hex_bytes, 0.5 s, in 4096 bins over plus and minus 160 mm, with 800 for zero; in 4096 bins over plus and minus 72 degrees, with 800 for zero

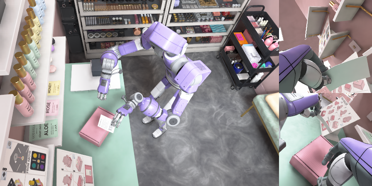R -123 1164 710, 0 100 0, -28 0 -96, 30, tips 15 25 124, 21 69 125, 4 69 125, -12 70 122. L -57 1141 503, -47 49 -74, 27 87 41, 0, tips 16 -42 124, 21 -52 126, 5 -52 125, -12 -47 122. Base. Camera 2180, 7 84 54, 100 -8 0

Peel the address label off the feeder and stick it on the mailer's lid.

7EE87B865800800800B14800800800800800800800800800800800800BB4A317C285B7EC7E4FFF800800800800800800800800800800800800800800800
